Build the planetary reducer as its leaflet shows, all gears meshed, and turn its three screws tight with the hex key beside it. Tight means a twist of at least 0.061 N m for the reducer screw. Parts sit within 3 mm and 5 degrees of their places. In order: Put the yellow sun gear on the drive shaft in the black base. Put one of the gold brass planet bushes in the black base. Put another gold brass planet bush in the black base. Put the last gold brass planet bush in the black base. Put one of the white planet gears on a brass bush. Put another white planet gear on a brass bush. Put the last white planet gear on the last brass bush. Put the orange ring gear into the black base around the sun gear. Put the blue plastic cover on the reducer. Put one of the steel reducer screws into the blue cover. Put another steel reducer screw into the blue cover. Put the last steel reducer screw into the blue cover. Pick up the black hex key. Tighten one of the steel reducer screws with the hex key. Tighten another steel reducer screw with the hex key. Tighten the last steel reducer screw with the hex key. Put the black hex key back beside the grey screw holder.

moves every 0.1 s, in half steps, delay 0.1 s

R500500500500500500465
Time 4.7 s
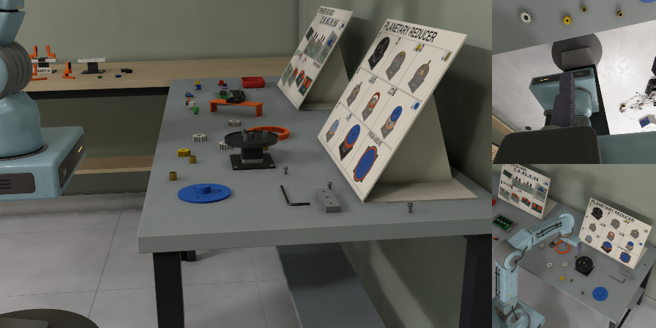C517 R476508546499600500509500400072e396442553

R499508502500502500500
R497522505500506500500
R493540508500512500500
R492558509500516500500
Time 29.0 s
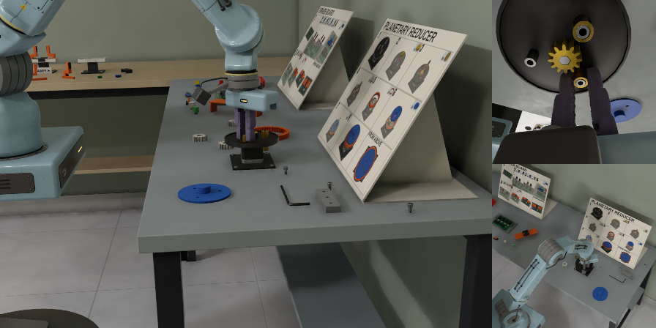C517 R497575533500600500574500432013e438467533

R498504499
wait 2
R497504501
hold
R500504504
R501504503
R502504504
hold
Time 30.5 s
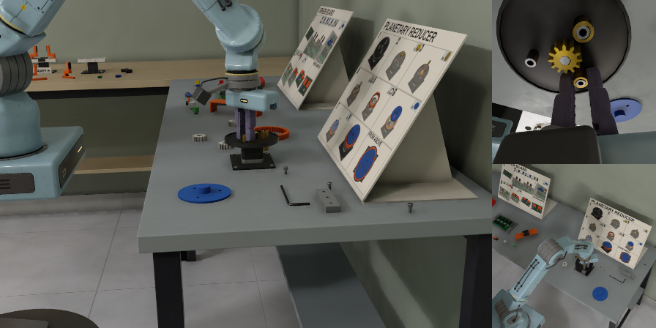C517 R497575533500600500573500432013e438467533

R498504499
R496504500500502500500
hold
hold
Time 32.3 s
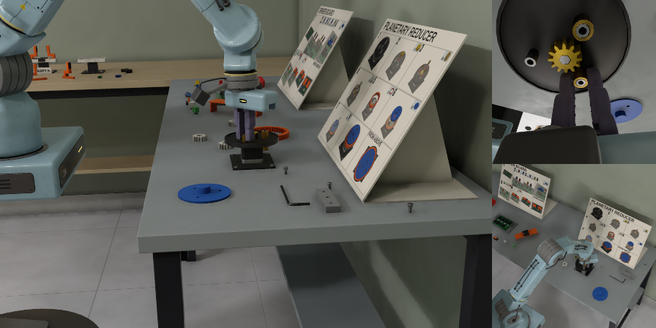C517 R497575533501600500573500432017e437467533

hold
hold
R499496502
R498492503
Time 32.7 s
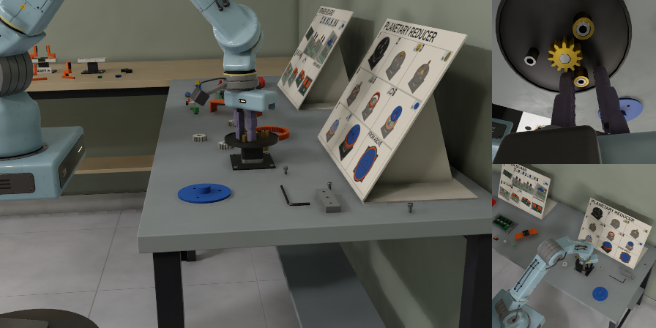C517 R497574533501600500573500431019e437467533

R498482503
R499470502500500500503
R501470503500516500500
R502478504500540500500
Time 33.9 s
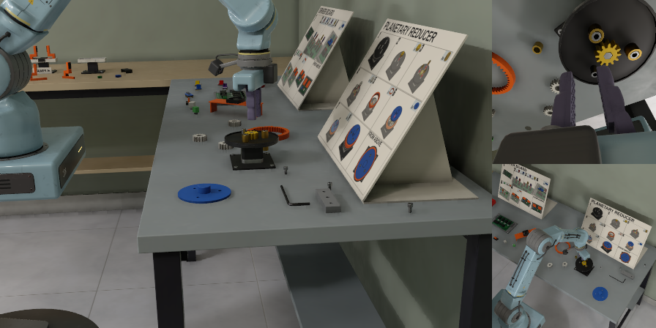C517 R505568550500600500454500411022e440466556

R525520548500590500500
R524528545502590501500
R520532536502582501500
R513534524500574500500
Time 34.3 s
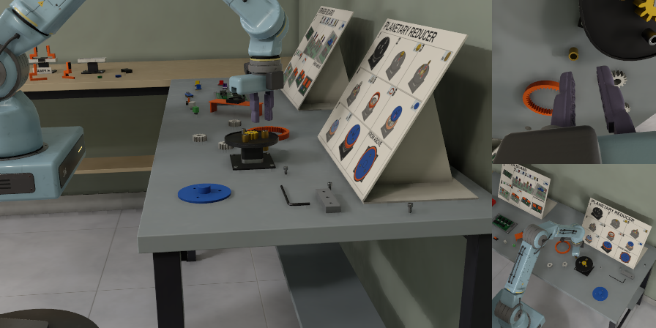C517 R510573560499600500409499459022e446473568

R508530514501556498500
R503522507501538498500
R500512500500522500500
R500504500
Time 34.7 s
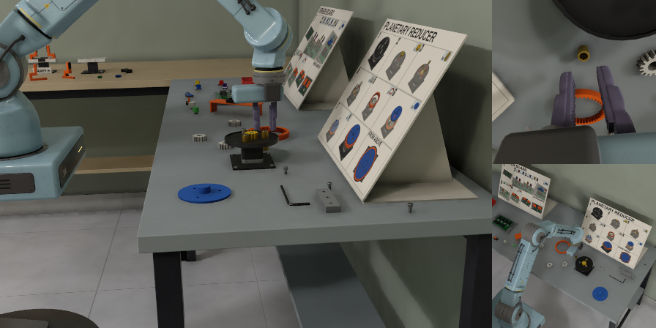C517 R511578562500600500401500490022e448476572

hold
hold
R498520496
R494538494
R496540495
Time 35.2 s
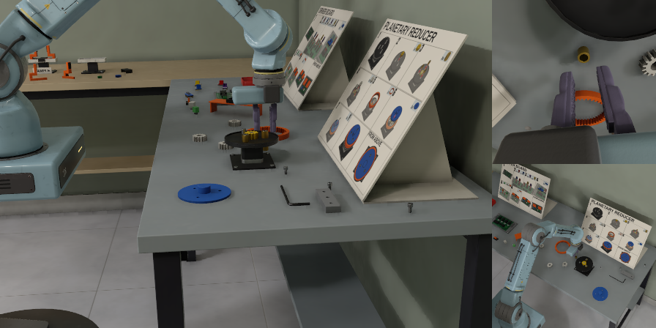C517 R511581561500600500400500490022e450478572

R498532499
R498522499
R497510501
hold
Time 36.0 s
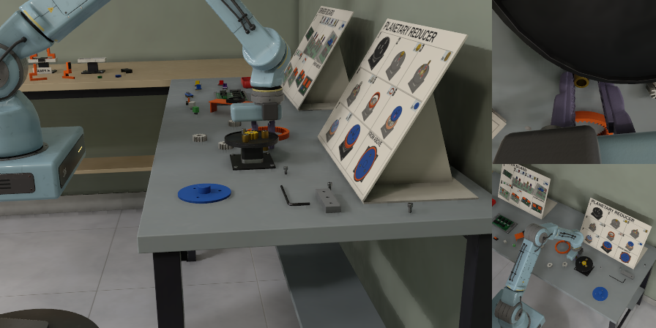C517 R510588561500600500400500490014e451480572

hold
hold
hold
R500484500
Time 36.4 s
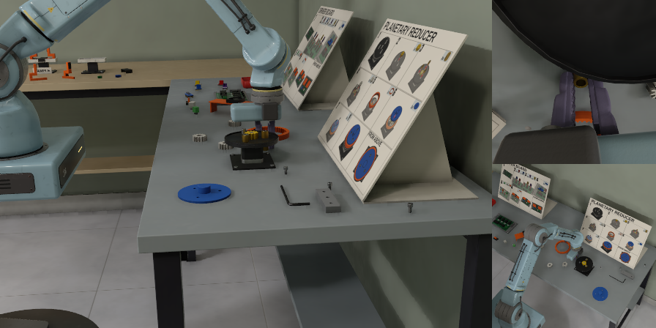C517 R510588561500600500400500490013e451480572

R499468497500496500500
R496448495500478500500
R491436488500458500500
R476422469500440500500
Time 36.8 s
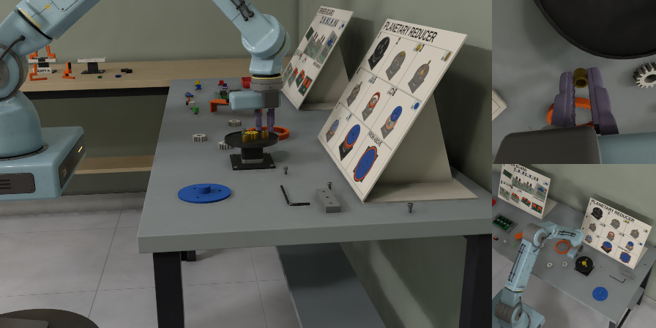C517 R509577559500600500404500474013e447474569

R464422452500426500500
R455448443500428500500
R457480444497438501500
R470508461497454501500
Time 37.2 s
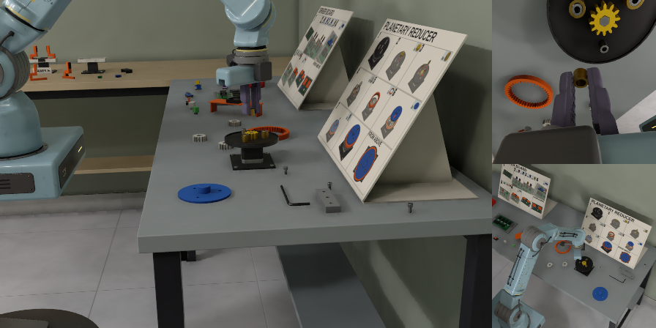C517 R500566548500600500429500429013e437463558

R483518478500470500500
R492516490500486500500
hold
R500500500
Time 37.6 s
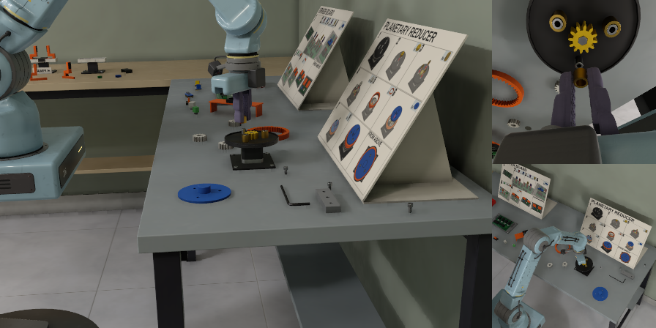C517 R498568545500600500441500420013e437463555

hold
hold
R500504500
R500508500
R500508500
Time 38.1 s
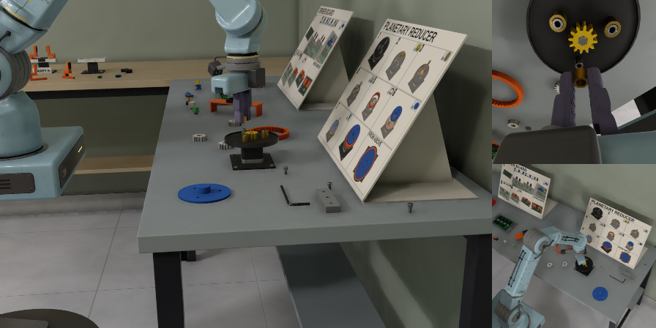C517 R498569545500600500440500420013e437464555

R502508501
R502508501
R502508501
R500508500
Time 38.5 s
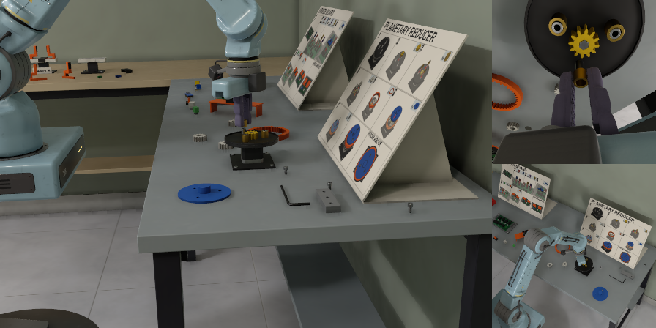C517 R498571545500600500440500420013e438465555

R500508500
R500510500
R500510500
R500510500
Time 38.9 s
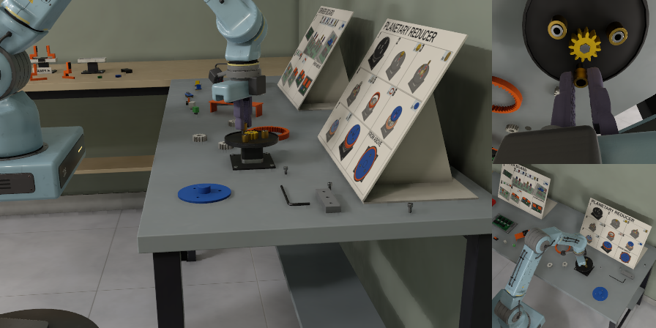C517 R498573545500600500440500420013e439465555

R500510500
R500510500
R500508500
hold
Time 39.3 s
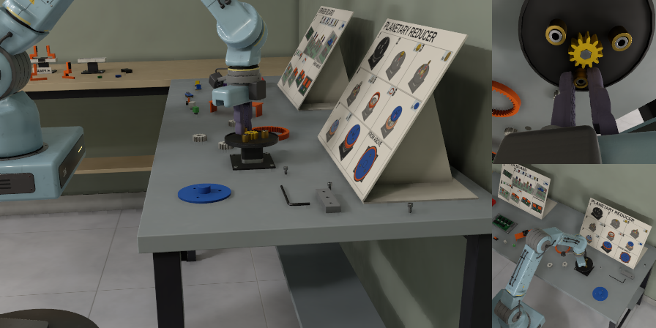C517 R498575545500600500440500420013e440466555

hold
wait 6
R500500500500500500515
R500500500500500500506
hold
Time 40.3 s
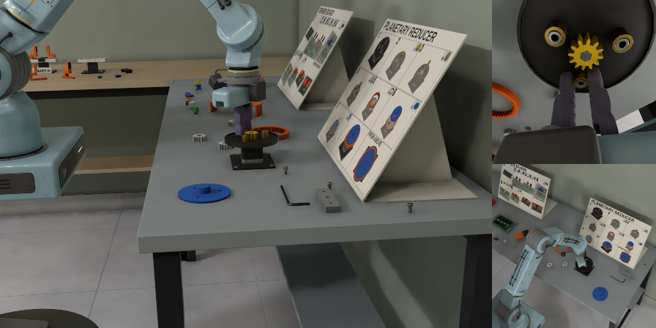C517 R498575545500600500440500420017e440466555

hold
R502498501
R503494502
R502484504
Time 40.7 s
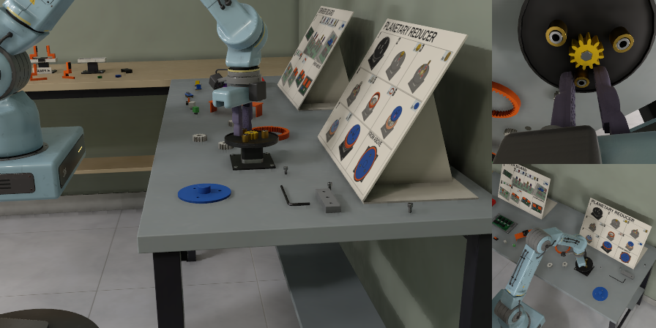C517 R498575545500600500440500420019e440466555

R501472503
R498472508500498500523
R492484521
R483498543502498501500
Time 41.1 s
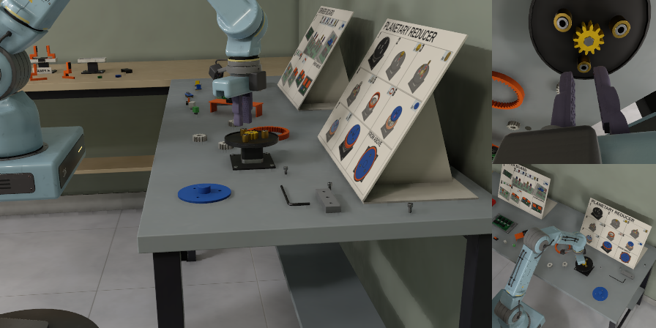C517 R498570548500600500441500419026e437464556

R475510569500496500500
R470520585500494500500
R468528591
R475534572500498500500
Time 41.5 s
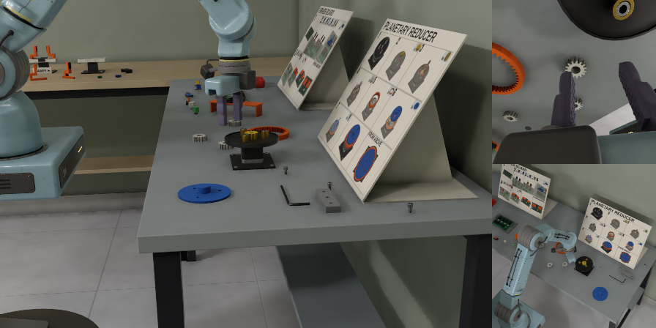C517 R492573564500600500443500418042e435462565

R484536546500498500500
R492528521
hold
hold
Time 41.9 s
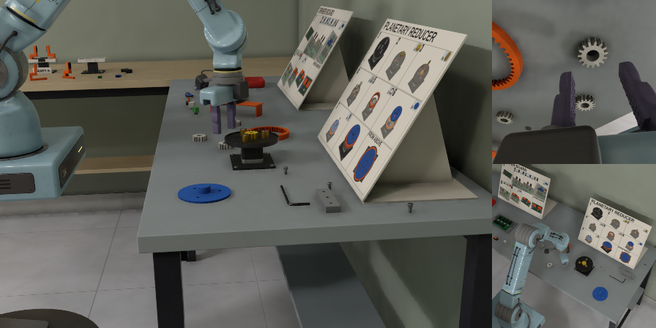C517 R489579571500600500444500417042e437465569

hold
R500500500
R499510497500498500500
R500528493500496500500
R501536491
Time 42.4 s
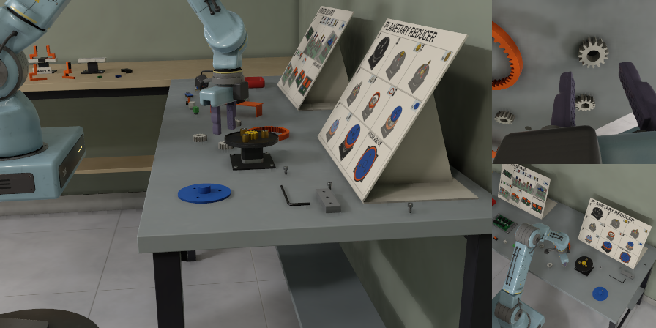C517 R489581570500600500445500417042e439466568

R501534494
R499524497
R498514499
R498506499
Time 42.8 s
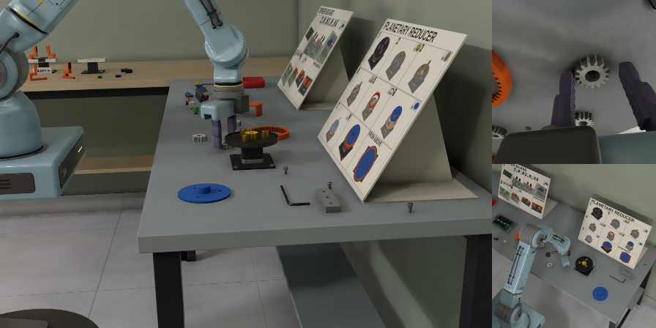C517 R489587569500600500445500416042e442469568

hold
hold
R500498500500500500460
R500498500500500500460
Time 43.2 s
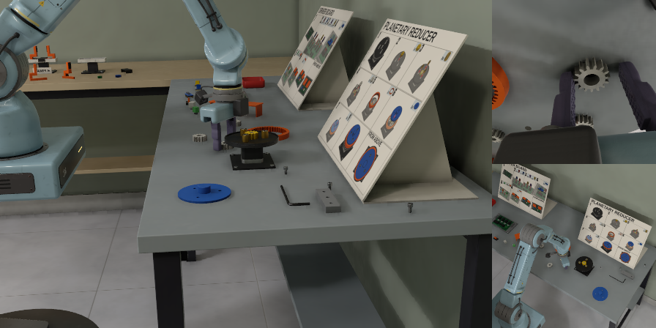C517 R489588569500600500445500416042e442469568

R500500500500500500460
hold
hold
hold
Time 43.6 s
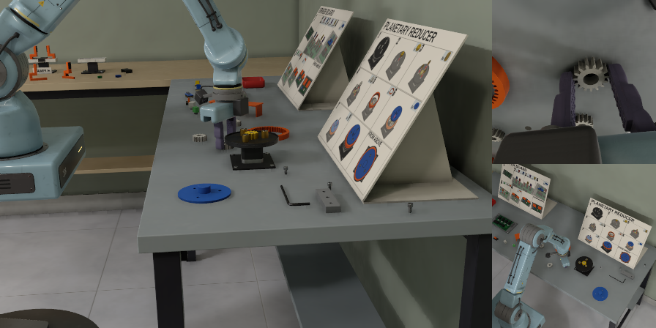C517 R489587569500600500445500416032e442469568

R502480497
R506458487500502500500
R516438465500510500500
R528430442500520500500
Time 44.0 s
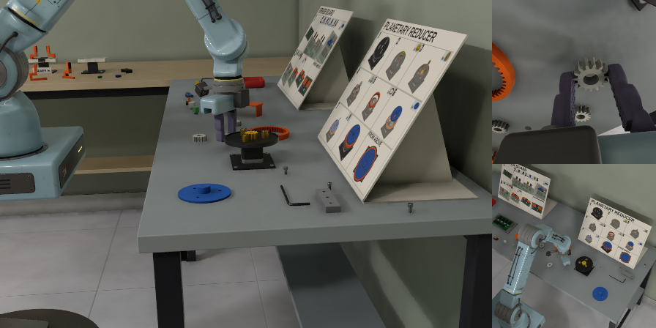C517 R491579566500600500443500418032e438465566

R537430424500528500500
R539440416500530500500
R533466431500524500500
R525486452500516500500
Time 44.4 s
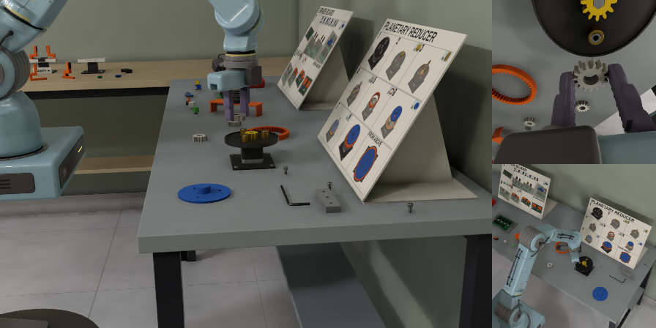C517 R498567549500600500427500431032e437463559

R513498475500508500500
hold
hold
hold
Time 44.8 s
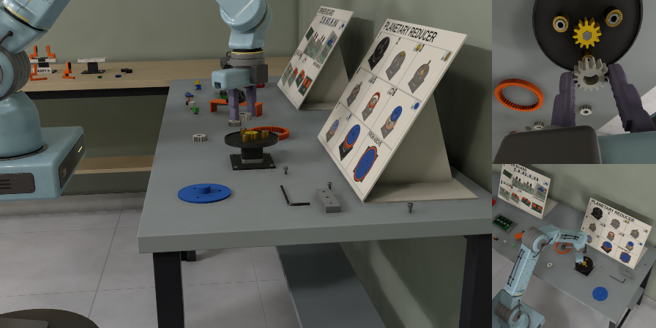C517 R500567546500600500425500434032e438464558

hold
R500504500
R500508500
R500510500
R499510502
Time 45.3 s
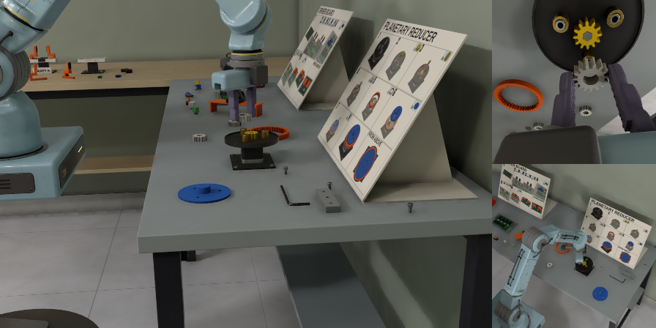C517 R500568546500600500425500434032e438464558

R499510502
R500510500
R500510500
R500510500
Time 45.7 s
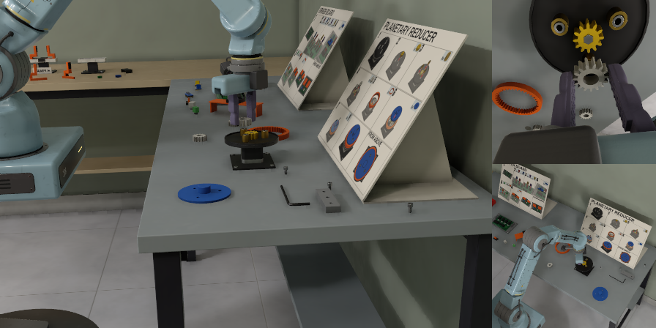C517 R500570546500600500425500434032e439465558

R500510500
R500510500
R500508500
R500510500
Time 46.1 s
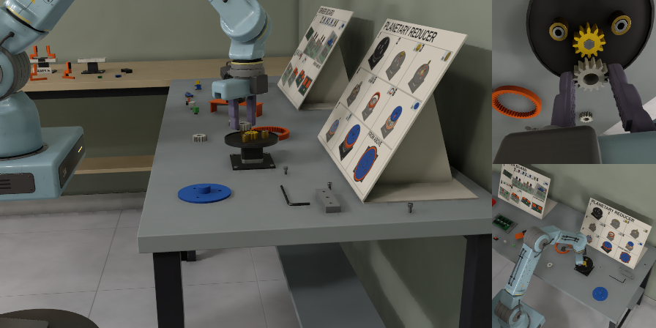C517 R500572546500600500425500434032e440466558

R500510500
R500510500
R500508500
R500508500
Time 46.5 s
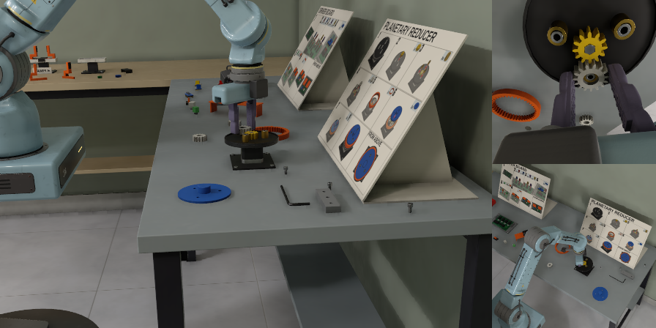C517 R500574546500600500425500434032e441467558

hold
hold
hold
R500500500500502500514
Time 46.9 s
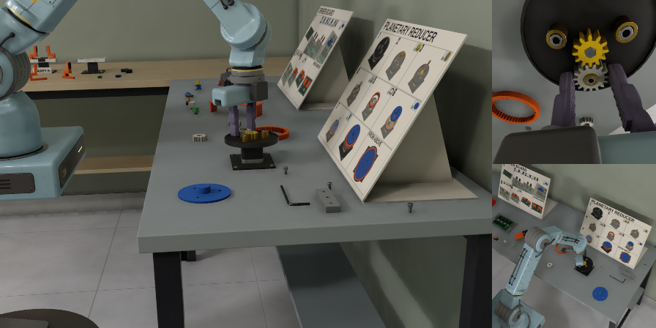C517 R500575546500600500425500434033e442467558

R500500500500502500506
hold
hold
R502500501
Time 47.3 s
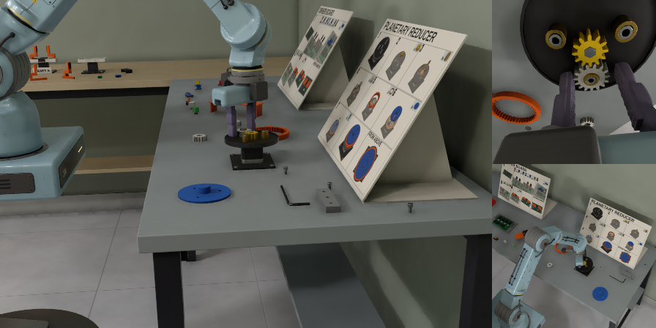C517 R500575546500600500424500434038e442467558

R503496502
R502486504
R501474503
R497472505500496500504
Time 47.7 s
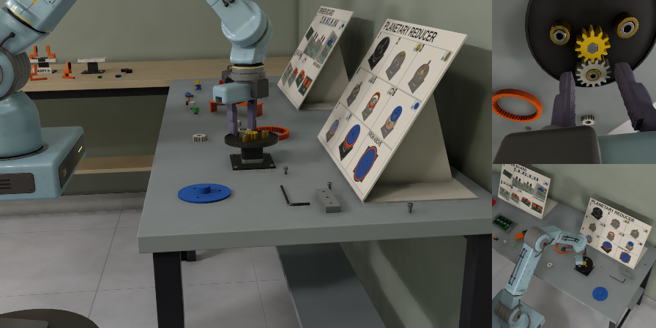C517 R500572547500600500425500434038e440466558

R491480515500488500500
R478492533500480500500
R466498552500474500500
R451502573500472500500
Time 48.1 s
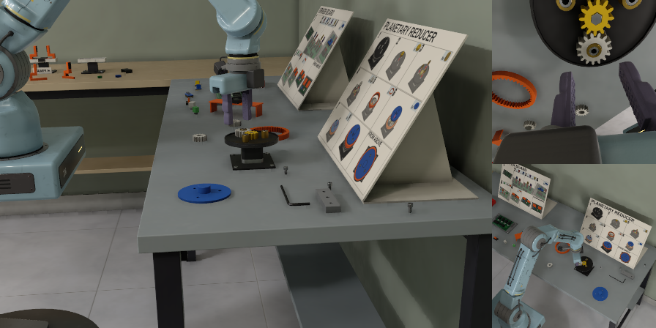C517 R496569554500600500434500425042e436463560

R440506592500472500500
R432510601500472500500
R431514603499472502500
R439520594499472502500
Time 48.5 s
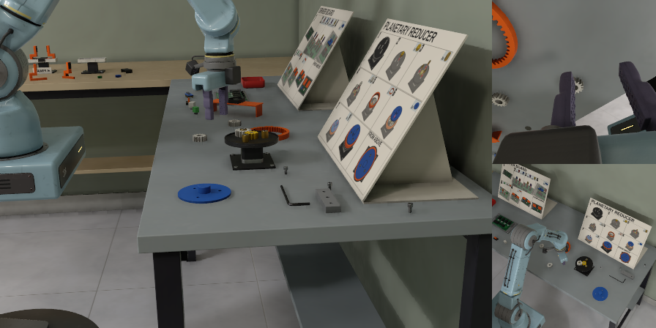C517 R482571575500600500452500412042e429458569

R446526582500474500500
R460530558500480500500
R478530533502488501500
R490524517502494501500
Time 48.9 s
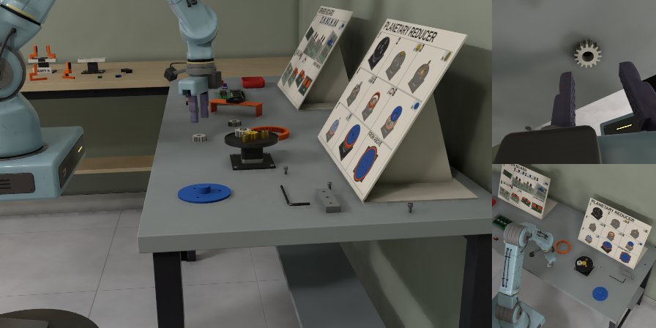C517 R473578588500600500466500406042e428459576

R495510504500498500500
R499502502
hold
hold
R501518494500498500500
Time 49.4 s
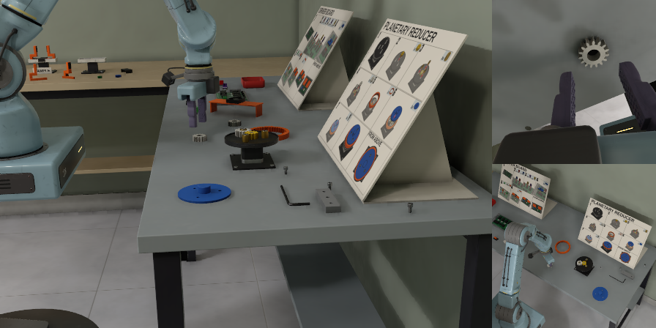C517 R472579589500600500467500406042e429459577

R503536490
R504538493500498500500
R499528497
R498518499
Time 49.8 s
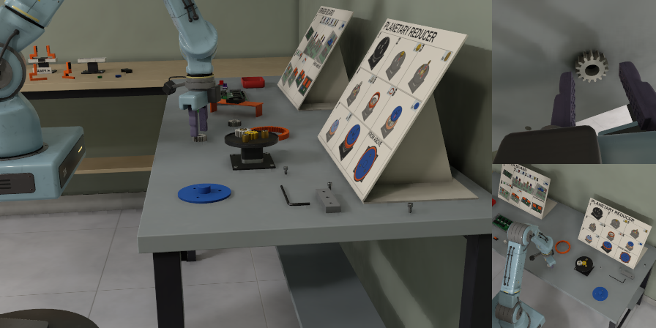C517 R473586587500600500468500405042e434463577

R498510499
hold
hold
R501500498500500500460
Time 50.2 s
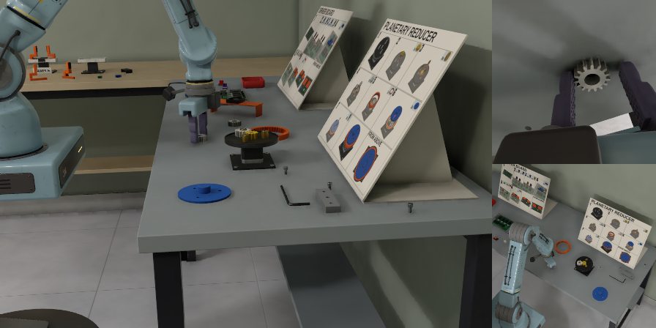C517 R472587587500600500468500405042e435464577

R501500498500500500460
R500500500500500500460
hold
hold
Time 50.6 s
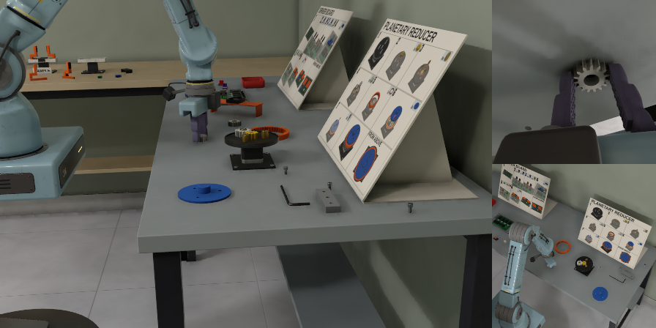C517 R473587587500600500468500405032e435464577

hold
R502486497
R507470492
R519460476
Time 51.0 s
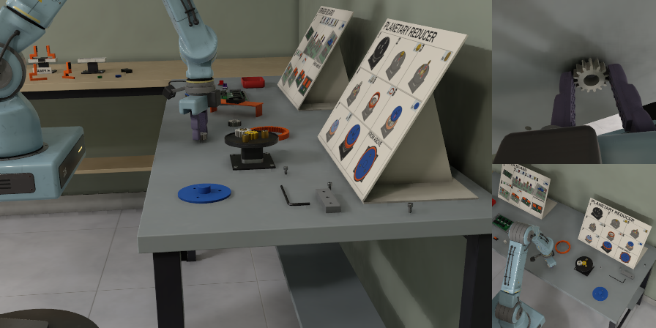C517 R473584586500600500468500405032e433462576

R535458458500496500500
R553456436
R564456422500494500500
R568460415500494500500
